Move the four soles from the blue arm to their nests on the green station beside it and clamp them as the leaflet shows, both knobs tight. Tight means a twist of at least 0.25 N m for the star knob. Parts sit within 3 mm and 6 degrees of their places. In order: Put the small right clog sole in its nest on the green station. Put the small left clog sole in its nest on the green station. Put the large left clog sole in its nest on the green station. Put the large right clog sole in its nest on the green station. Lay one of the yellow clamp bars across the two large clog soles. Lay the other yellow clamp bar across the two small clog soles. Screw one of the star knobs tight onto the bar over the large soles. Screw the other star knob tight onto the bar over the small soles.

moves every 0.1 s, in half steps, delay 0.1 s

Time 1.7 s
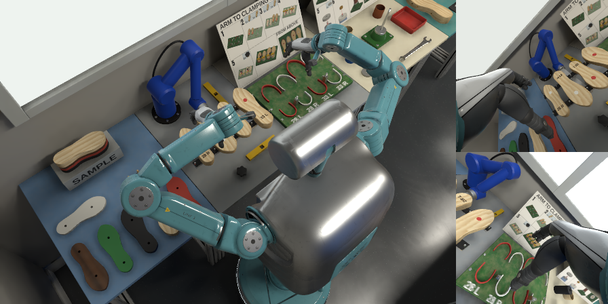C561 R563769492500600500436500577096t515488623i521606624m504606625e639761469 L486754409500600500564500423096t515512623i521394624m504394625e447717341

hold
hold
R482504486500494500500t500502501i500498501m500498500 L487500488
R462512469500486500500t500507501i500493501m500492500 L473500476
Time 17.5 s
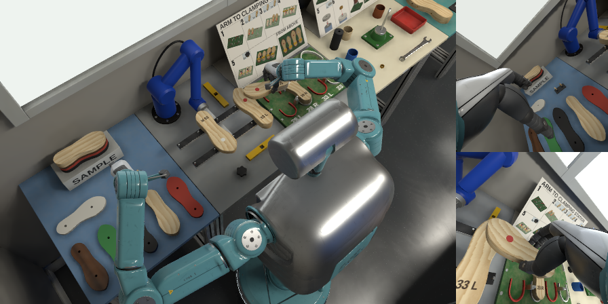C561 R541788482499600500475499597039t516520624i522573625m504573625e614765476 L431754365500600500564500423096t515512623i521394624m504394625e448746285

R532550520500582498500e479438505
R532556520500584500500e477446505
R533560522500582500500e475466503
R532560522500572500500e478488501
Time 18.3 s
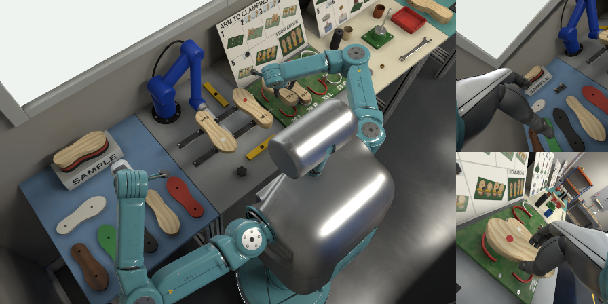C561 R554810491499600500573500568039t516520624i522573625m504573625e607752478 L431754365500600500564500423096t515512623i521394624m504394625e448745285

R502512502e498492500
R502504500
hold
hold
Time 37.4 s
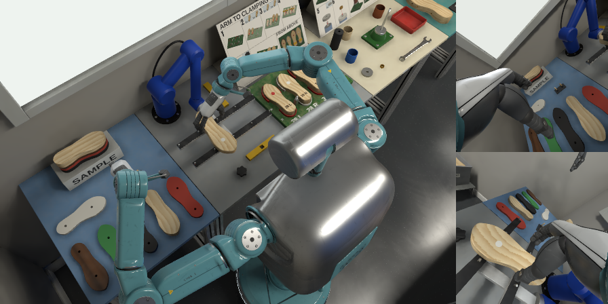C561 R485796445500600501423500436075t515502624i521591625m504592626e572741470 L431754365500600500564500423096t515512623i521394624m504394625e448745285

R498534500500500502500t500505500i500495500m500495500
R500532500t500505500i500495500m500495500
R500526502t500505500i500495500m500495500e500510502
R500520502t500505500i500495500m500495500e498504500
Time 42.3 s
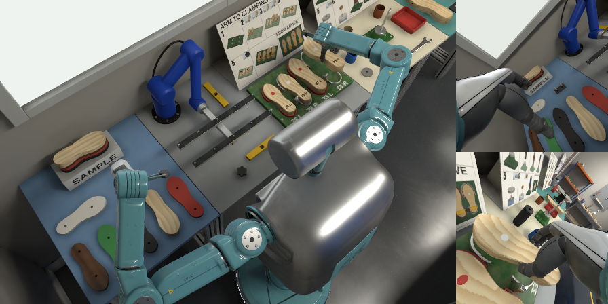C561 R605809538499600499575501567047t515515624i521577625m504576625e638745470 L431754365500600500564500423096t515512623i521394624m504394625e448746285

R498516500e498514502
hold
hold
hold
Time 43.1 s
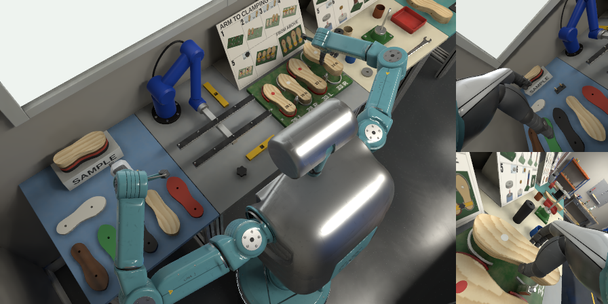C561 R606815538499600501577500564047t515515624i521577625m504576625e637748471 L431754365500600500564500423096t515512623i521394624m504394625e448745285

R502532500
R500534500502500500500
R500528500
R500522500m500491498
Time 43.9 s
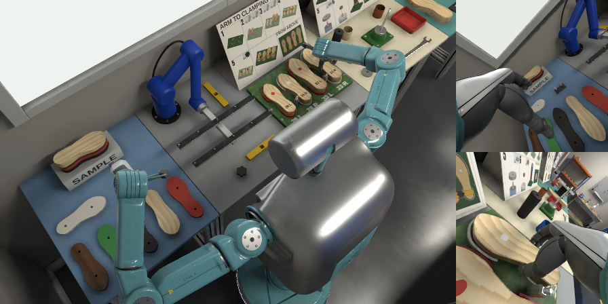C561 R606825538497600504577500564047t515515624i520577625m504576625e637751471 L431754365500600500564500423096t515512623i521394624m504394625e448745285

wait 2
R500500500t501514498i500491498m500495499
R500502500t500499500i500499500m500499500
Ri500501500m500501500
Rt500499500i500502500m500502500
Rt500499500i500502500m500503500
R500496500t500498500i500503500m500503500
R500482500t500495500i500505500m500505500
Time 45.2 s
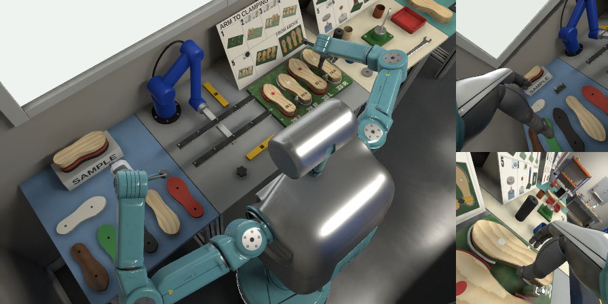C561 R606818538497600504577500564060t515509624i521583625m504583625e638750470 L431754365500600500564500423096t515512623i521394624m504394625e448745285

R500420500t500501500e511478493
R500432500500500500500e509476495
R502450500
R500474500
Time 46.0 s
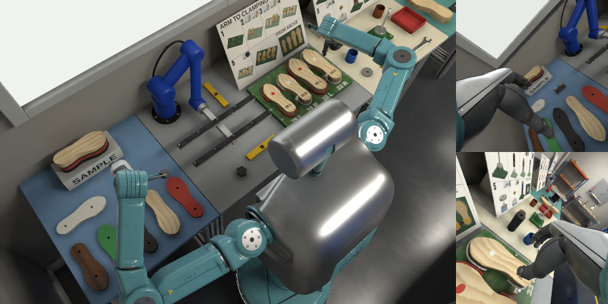C561 R606799538497600504577500564059t515510624i521583625m504584625e641745468 L431754365500600500564500423096t515512623i521394624m504394625e448746285

B506512518
B512523536
B517533551
B519538558
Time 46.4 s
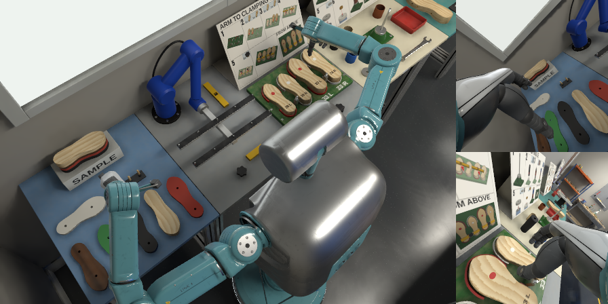C561 R585799539496600504572500570059t515510624i521583625m504584625e629745471 L423754353500600500570500428096t515512623i521394624m504394625e446746277

B519537557
B516531549
B511522535
B505510517
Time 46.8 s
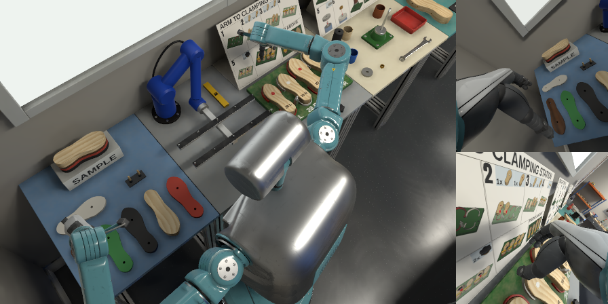C561 R536799534496600503559500581059t515510624i521583625m504584625e590745475 L407754324500600500581500441096t515512623i521394624m504394625e443746253

hold
hold
hold
hold
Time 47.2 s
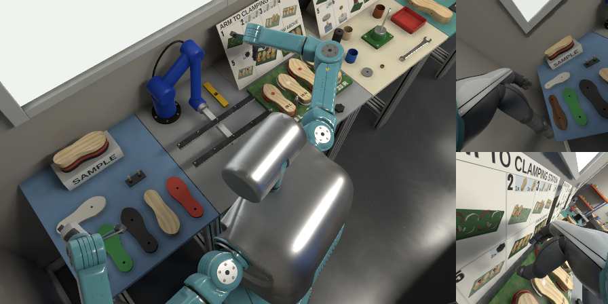C561 R533799533496600503558500581059t515510624i521583625m504584625e583745475 L407754322500600500581500442096t515512623i521394624m504394625e444746248

hold
hold
R487496490500486500500t500502500i501498500m500498500
R470490478500470500500t500505500i501495500m500495500
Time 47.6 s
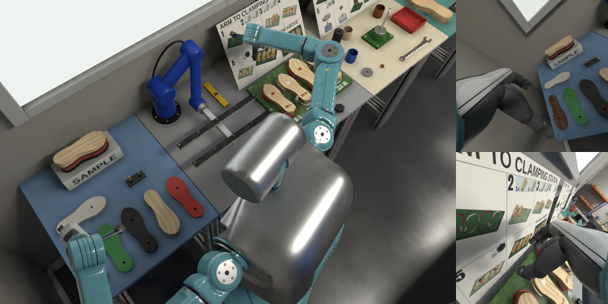C561 R532799533496600503557500582059t515510624i521583625m504584625e583745475 L407754321500600500581500442096t515512623i521394624m504394625e444746249

R458484467500454500500t500505500i500495500
R450484462500440498500i500498500m500499500
R445486459500428498500t501511499i500493499m500497499
R443492457500420500500t500502500i500498500m500499500
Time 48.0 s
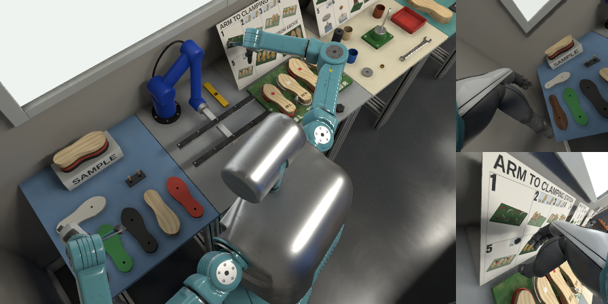C561 R523796526496600502523499597049t515515624i521579625m504580625e587745474 L407754321500600500581500442096t515512623i521394624m504394625e444746249

R445496457500418500500t501509499i500493499m500495499
R449500459500418500500t500496500i500502500m500500501
R448500461500418500500
R450502464502416500500e506500499
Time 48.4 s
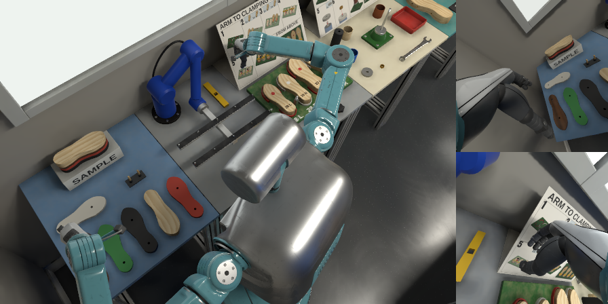C561 R511795517497600500464499593041t515520624i521575625m504577625e591747472 L407754321500600500581500442096t515512623i521394624m504394625e444746249

R452504464502416500500e500496502
R456506466500418500500e489496505
R461522473500418502500e483502508
R468540478500416502500e475502509
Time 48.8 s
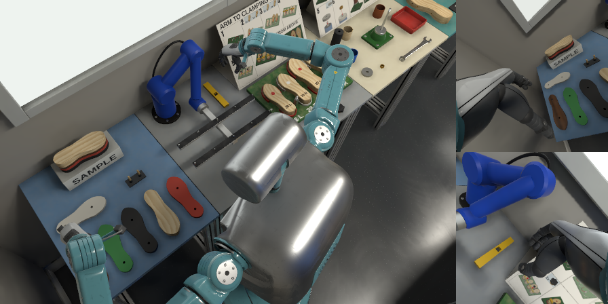C561 R501796510498600500417499556046t515516624i521577625m504578626e591747472 L407754321500600500581500442096t515512623i521394624m504394625e444745248

R476552483500418502500
R478558485502418502500
R478562485502418502500
R478564483502418502500
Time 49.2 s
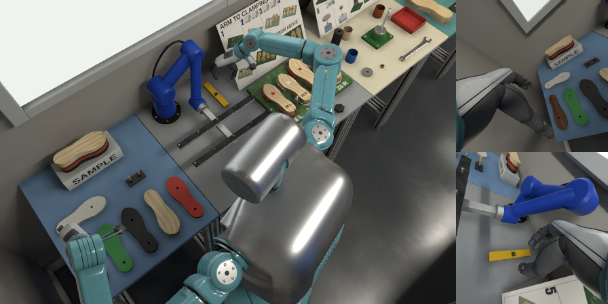C561 R496807506498600499400498499046t515516624i521577625m504578626e584748475 L407754321500600500581500442096t515512623i521394624m504394625e444746249

R476564483502424502500
R478562483502434502500
R482552486500448502500
R485540488500464500500
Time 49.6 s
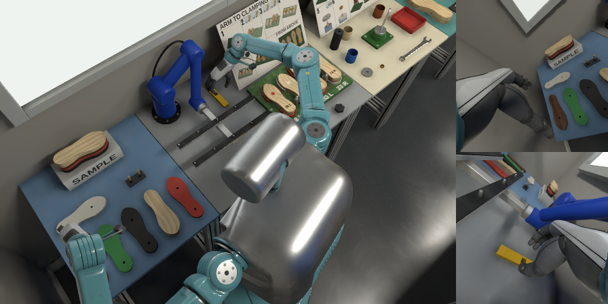C561 R491821503497600498414496449046t515516624i521577625m504578626e567755477 L406754321500600500581500442096t515512623i521394624m504394625e444746249

R491524493502478500500e464508498
R496512498502490500500
hold
hold
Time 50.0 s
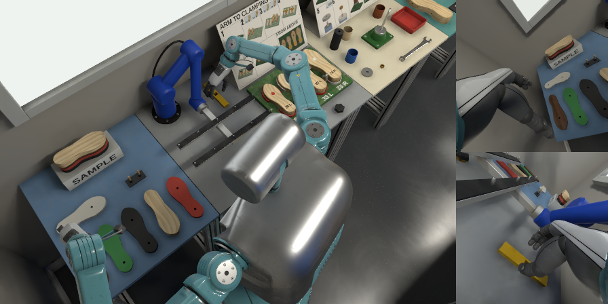C561 R489825501497600498422496437046t515516624i521577625m504578626e559758477 L406754321500600500581500442096t515512623i521394624m504394625e443746249

R500500500
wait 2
R498512500t500505500i500496500m500494499
R498524500
R498530500i500496501m500494500
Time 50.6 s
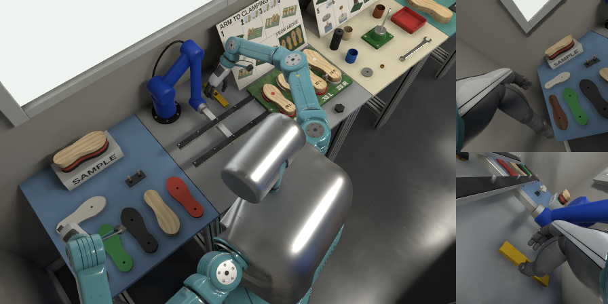C561 R489827501497600498422496438042t515518624i521575625m504575625e558759477 L407754321500600500581500442096t515512623i521394624m504394625e443746249

R498530500t500503500i500496500m500495500
R498524500t500503500i500496500m500495500
R500516500i500495500m500495500
R500508500t500498500i500496500m500495500
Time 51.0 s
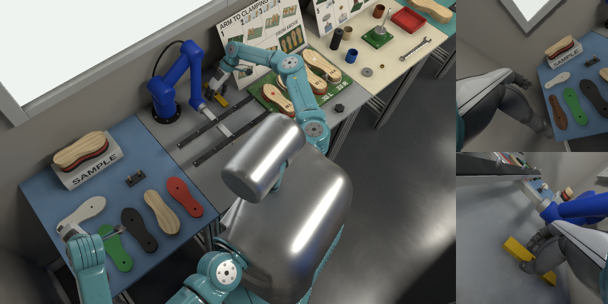C561 R489832501497600498422496438032t515522624i521570625m504568625e556762476 L406754321500600500581500442096t515512623i521394624m504394625e443746249

Ri500495500m500495500
Ri500495500m500495500
Ri500495500m500495500
Ri500495500m500495500
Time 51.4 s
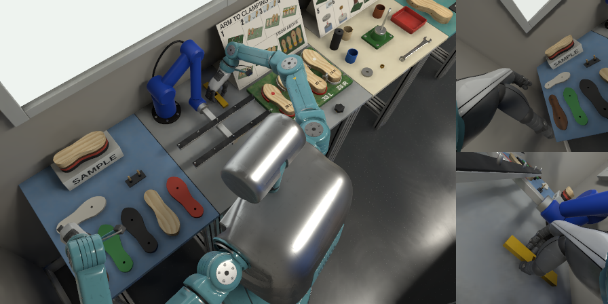C561 R489833501497600498422496438028t515520624i521564625m504562625e556763476 L406754321500600500581500442096t515512623i521394624m504394625e443746249

Ri500495500m500499500
Ri500495500m500501500
Ri500495500
Rt500507500i500496499m500497499
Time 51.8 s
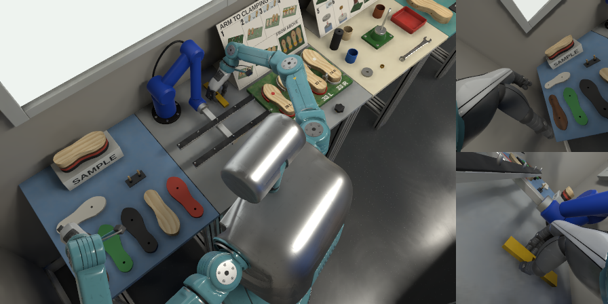C561 R489833501497600498422496438026t515519624i521559626m504561626e556763476 L406754321500600500581500442096t515512623i521394624m504394625e443746249

Rt501519496i499490495m500493497
Rt503531492i499483492m501490496
Rt503533489i498480490m501490495
R500498500t503533489i498479491m501489495
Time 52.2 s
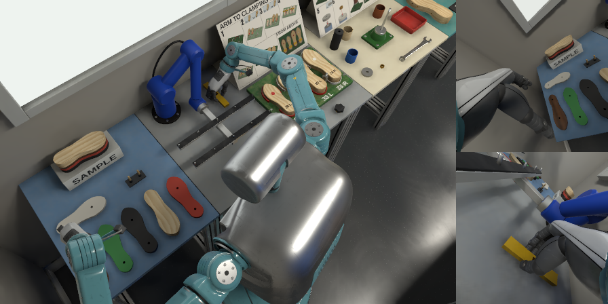C561 R489833502497600498422496438021t515523624i522557625m504558625e556763476 L406754321500600500581500442096t515512623i521394624m504394625e443746249

R500482500m500488495
R500464498t504533489
R507442491500506500500
R516428482500512500500e560454507
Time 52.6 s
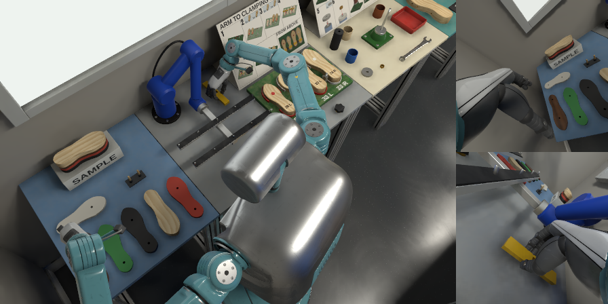C561 R489828501497600498422497438020t515523624i522557625m504558625e557761477 L406754321500600500581500442096t515512623i521394624m504394625e443746249

R530414468500520500500e588446503
R540406455500528500500
R551404450498534500500
R558410459498538500500
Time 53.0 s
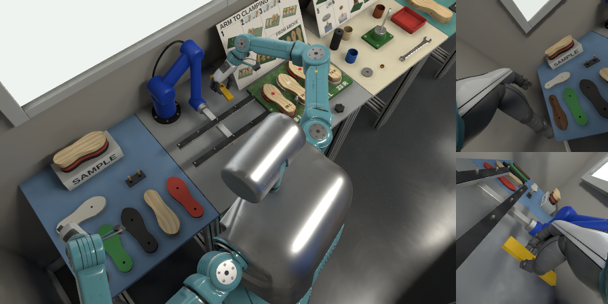C561 R495810494497600499412497452020t515522624i522557625m504558625e575751477 L406754321500600500581500442096t515512623i521394624m504394625e444746249

R578444490498542500500
R598478522500542500500
R610496542498544500500
R613498544498544500500
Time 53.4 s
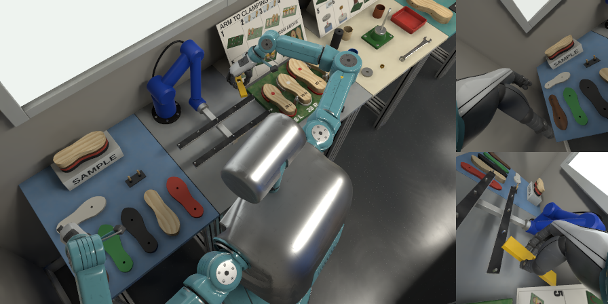C561 R513800493497600500402497481020t515522624i522557625m504558625e598751469 L406754321500600500581500442096t515512623i521394624m504394625e444746249

R611498544500544500500
R612500542500546498500e570530442
R609500544500546498500e562534441
R609500544500546500500
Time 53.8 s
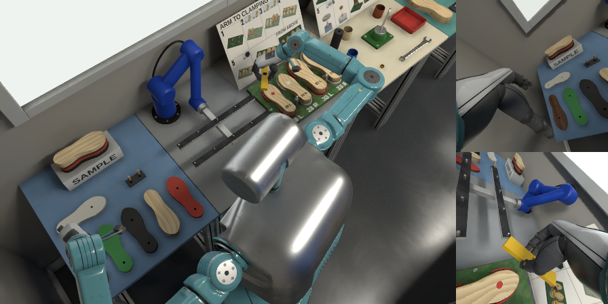C561 R537800502497600501401497515020t515522624i522557625m504558625e616757457 L406754321500600500581500442096t515512623i521394624m504394625e444746249

R609498544500544500500
R612500542500544498500
R612504538500542498500
R615512533500542498500e530512453
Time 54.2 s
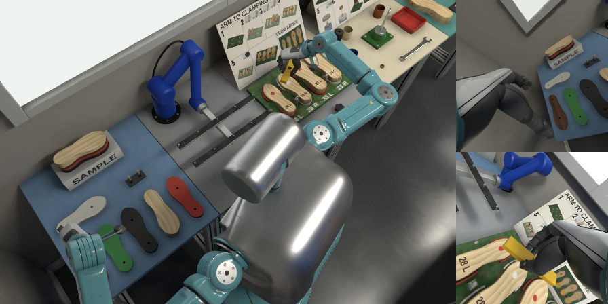C561 R561800511497600502411497546020t515522624i522557625m504558625e626762446 L406754321500600500581500442096t515512623i521394624m504394625e444745248

R616518527500540498500e529518449
R614522522500536500500
R604522519500530500500t505533488
R591522515500524498500
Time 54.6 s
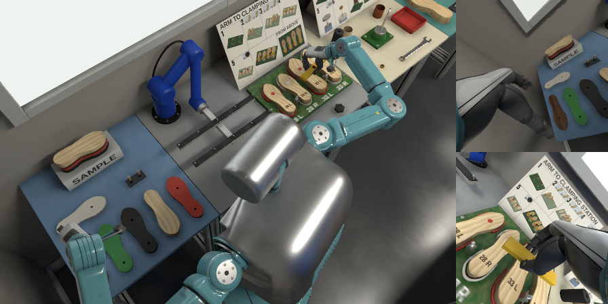C561 R586804516497600502428497569020t515522624i522557625m504558625e632765435 L406754321500600500581500442096t515512623i521394624m504394625e443746249

R567522510502516498500
R543524507502512498500
R522518503
R508510501
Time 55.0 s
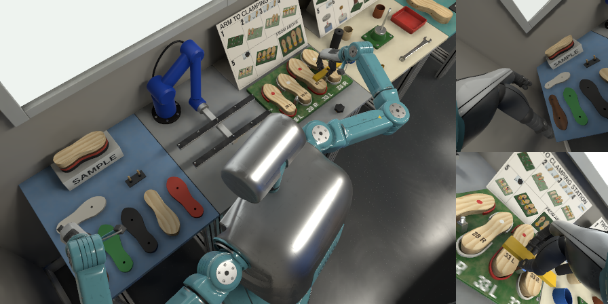C561 R599809518498600503436497577020t516523624i522557625m504558625e634766431 L407754321500600500581500442096t515512623i521394624m504394625e443746249

R500504500
hold
R500500500
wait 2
R500502504500500498500
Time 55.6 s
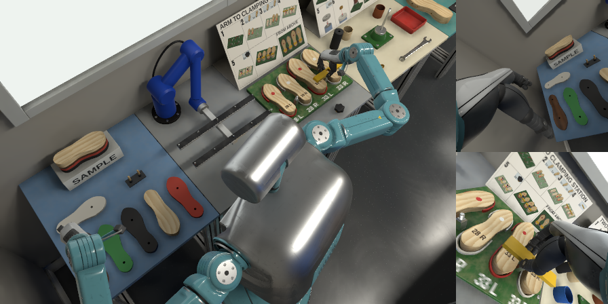C561 R599810518498600503436497577020t516523624i522557625m504558625e634767430 L406754321500600500581500442096t515512623i521394624m504394625e443746249

R501506508500498496500
R501510510
R501514508
R500518504502500498500
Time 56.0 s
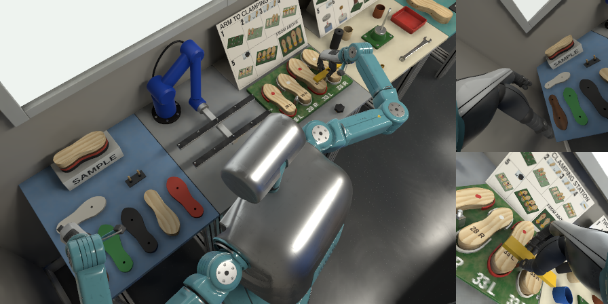C561 R599811519500600503435498576020t516523624i522557625m504558625e633766432 L406754321500600500581500442096t515512623i521394624m504394625e443746249

R500522502
R500522500
R500520500e498510500
R500516500t502533489e498510498
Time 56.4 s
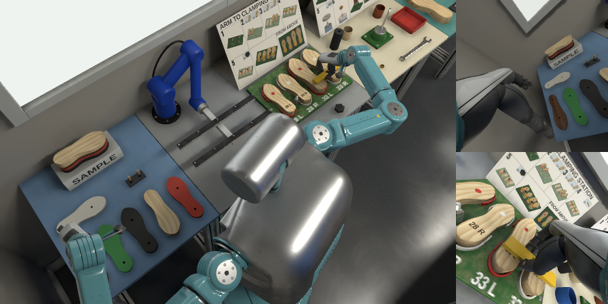C561 R599816520501600504435498576020t516523624i522557625m504558625e633767432 L406754321500600500581500442096t515512623i521394624m504394625e443746249

R500512500e498508500
R500508500
R500506498
hold
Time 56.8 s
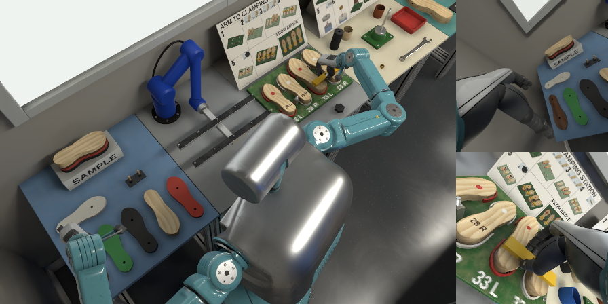C561 R599819520501600504435498576020t516523624i522557625m504558625e632769432 L407754321500600500581500442096t515512623i521394624m504394625e443746249

R500500500
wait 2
R500500500t501517496i499489496m500494498
R500502500t501500500i500499500m500499500
Rt500499500i500501500m500501500
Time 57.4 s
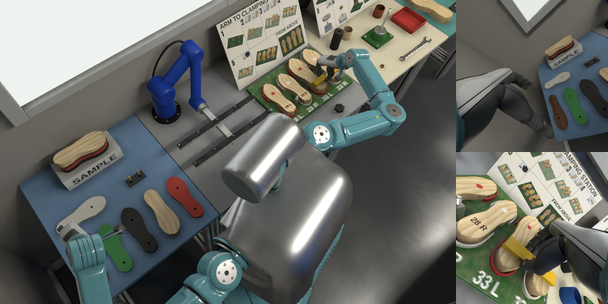C561 R599819520501600504435498576021t515522624i522557626m504558625e632769432 L406754321500600500581500442096t515512623i521394624m504394625e443746249

Rt500499500i500502500m500502500
R500500500t500499500i500502500m500502500
R500496500t500498500i500503500m500503500
R500482500t500494499i500512499m500511499
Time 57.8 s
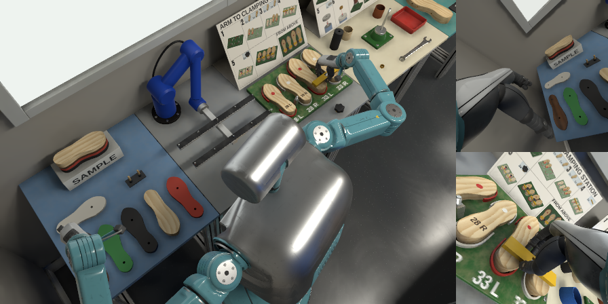C561 R599819520501600504435498576026t515520625i522560626m504561626e632769432 L406754321500600500581500442096t515512623i521394624m504394625e443746249

R500466500t500496500
R500446500t500501500i499508500m500508500
R500430500t500504500
R500420500t500505500
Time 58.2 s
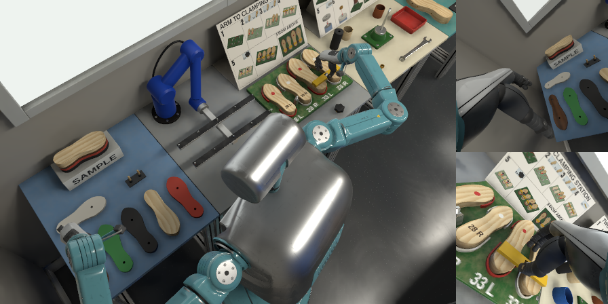C561 R600811520501600504435498576039t515517624i521571625m504571625e633767432 L406754321500600500581500442096t515512623i521394624m504394625e443746249

R500420500e499484512
R500432500
R500450500
R500474500
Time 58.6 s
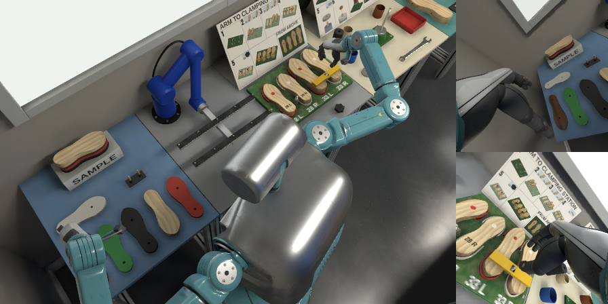C561 R599795520501600504435497576036t516521624i521572626m504572625e633763433 L406754321500600500581500442096t515512623i521394624m504394625e444746249

hold
hold
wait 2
B499499499
B497496492
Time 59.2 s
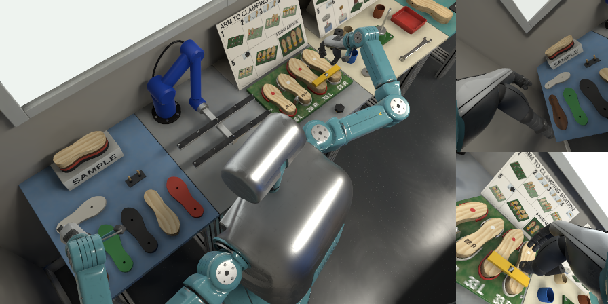C561 R600793520501600504435498576036t516521624i521572626m504572625e633762434 L406754321500600500581500442096t515512623i521394624m504394625e444746249

B493490480
B487482466
B482476453
B477471442
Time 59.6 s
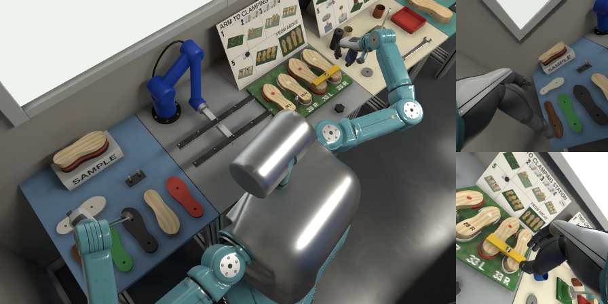C561 R619793517501600504441498581036t516521624i521572626m504572625e643762430 L412754334500600500577500436096t515512623i521394624m504394625e443746256

B474468435
B473466431
B472465429
B473466431
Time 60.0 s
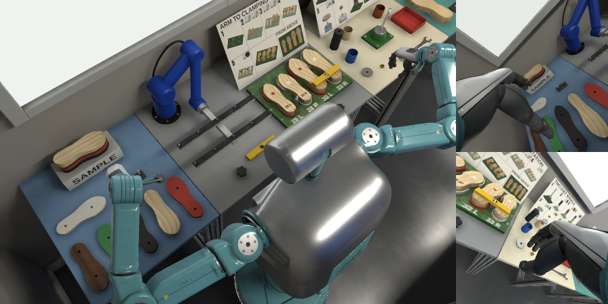C561 R672793502502600503459498591036t516521624i521572626m504572625e675762413 L431754366500600500562500422096t515512623i521394624m504394625e446745282

B475469436
B478473444
B482477454
B487483466
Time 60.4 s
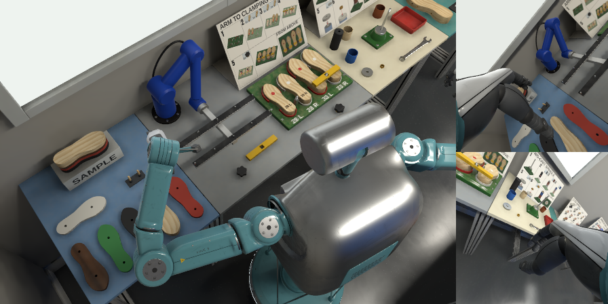C561 R717793479502600503477497597036t516521624i521572626m504572625e705762390 L455754391500600500546500411096t515512623i521394624m504394625e453745307

B493490480
hold
hold
hold
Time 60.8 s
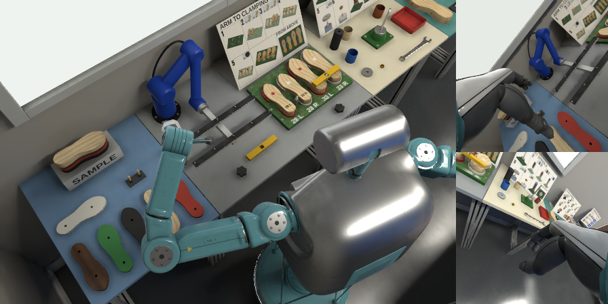C561 R728793472502600503482497598036t516521624i521572626m504572625e714762381 L461754397500600500541500409096t515512623i521394624m504394625e457745315

hold
hold
hold
hold
R476504495t500498500i500503500m500503500
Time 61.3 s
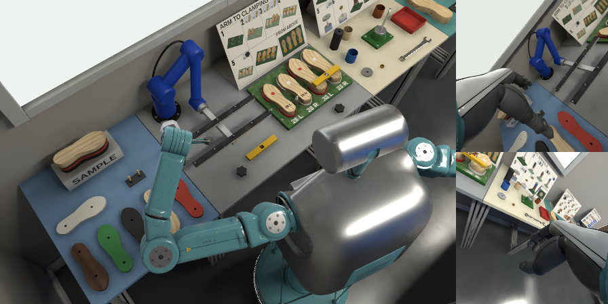C561 R727793472503600503482498598036t516521624i521572626m504572625e713762381 L461754397500600500542500409096t515512623i521394624m504394625e457746315

R451508490500498500500
R422512482500494500500
R400516479500494502500
R385518484500492502500e497508477
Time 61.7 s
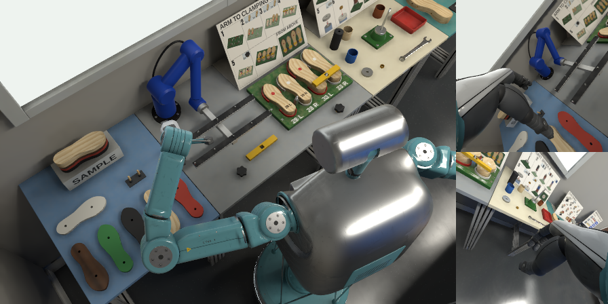C561 R718795470503600503480498598040t515520624i521574626m504574625e713762377 L461754397500600500542500409096t515512623i521394624m504394625e457746315

R376518491500492502500e499508494
R371518500500492502500e500500512 Le500502502
R370520508500490502500e504496535
R371518516500490502500e505494555
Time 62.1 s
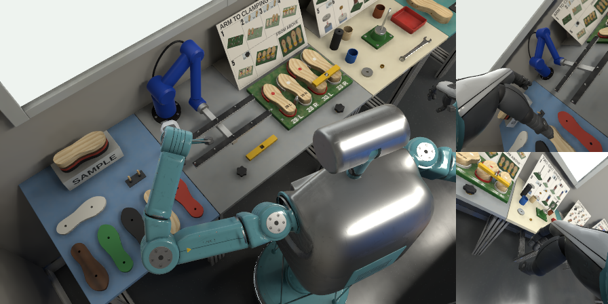C561 R692798469502600503475497597041t515519624i521575626m504575625e713763375 L461754396500600500542500409096t515512623i521394624m504394625e457745315

R372516520500490502500e505488573
R372516520500490502500e503484589
R372518520500490502500e496480600
R372516520502490502500e488478609
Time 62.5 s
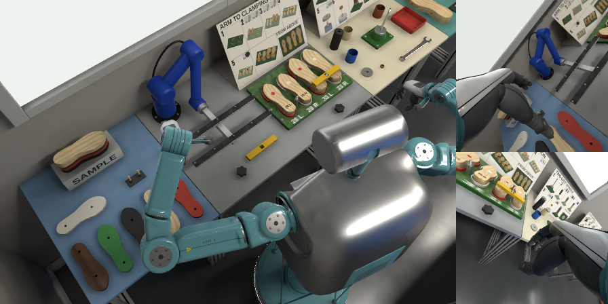C561 R665802473502600503468498595041t515519624i521575626m504575625e714761390 L461754396500600500542500409096t515512623i521394624m504394625e457745315

R371518516500490502500e472480613
R370518508500490502500
R371518498500488502500
R373520484500488502500
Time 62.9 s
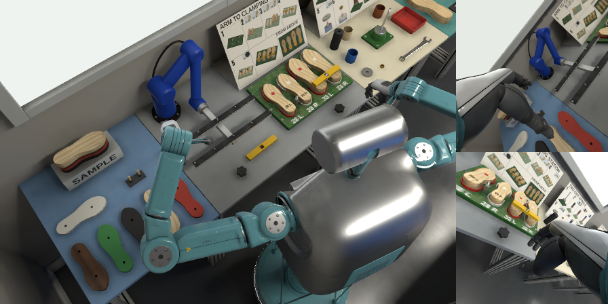C561 R637806477501600503461498592041t515519624i521575626m504575625e709756415 L461754397500600500542500409096t515512623i521394624m504394625e457746315

R376518472502488502500e428478606
R380520457502488502500e419480599
R386518443500488502500
R392522430500488500500
